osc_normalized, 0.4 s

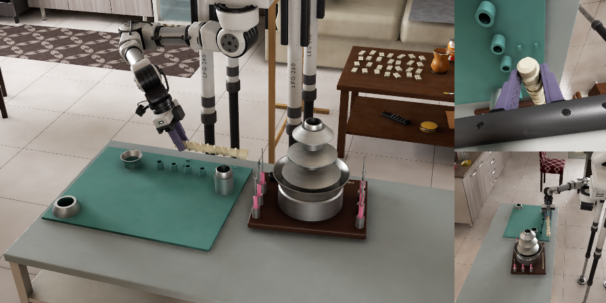R 528 -84 79, -4 38 -92, -99 -12 0, 29. Base. Camera 1972 572 1024, -80 -29 -53, -32 95 -4

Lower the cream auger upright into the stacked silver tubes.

[0.060, 0.237, 0.395, -0.275, -0.063, 0.360, 0.99, 0.000, 0.000, 0.000]
